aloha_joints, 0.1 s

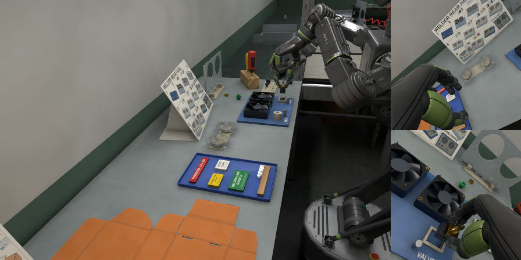R joints 106 62 -116 131 49 -63 80, 439 -216 104, 2 3 -100, 100 2 2, 18, tips 15 29 124, 24 61 125, 6 62 125, -10 43 56, -22 41 51. L joints 94 64 -50 123 84 -106 53, 400 267 331, -1 -1 -100, -100 0 1, 38, tips 14 -20 125, 24 -73 126, 6 -73 125, -10 -40 66, -21 -39 59. Torso joints 422. Base. Camera 322 1394 690, 33 -82 -47, -94 -34 -7
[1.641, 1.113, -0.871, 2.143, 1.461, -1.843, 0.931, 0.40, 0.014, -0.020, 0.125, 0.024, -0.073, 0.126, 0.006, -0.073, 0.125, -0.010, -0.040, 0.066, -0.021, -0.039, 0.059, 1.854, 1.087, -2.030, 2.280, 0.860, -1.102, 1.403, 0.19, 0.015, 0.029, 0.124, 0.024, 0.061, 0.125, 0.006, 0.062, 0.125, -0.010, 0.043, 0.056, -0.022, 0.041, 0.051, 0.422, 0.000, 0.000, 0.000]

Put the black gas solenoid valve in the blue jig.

[1.641, 1.114, -0.871, 2.144, 1.461, -1.843, 0.932, 0.40, 0.014, -0.020, 0.125, 0.024, -0.074, 0.125, 0.006, -0.073, 0.125, -0.010, -0.041, 0.066, -0.021, -0.039, 0.059, 1.789, 1.080, -2.043, 2.272, 0.780, -1.080, 1.444, 0.03, 0.020, 0.062, 0.110, 0.021, 0.044, 0.118, 0.005, 0.045, 0.117, -0.010, 0.043, 0.056, -0.021, 0.041, 0.051, 0.422, 0.000, 0.000, 0.000]
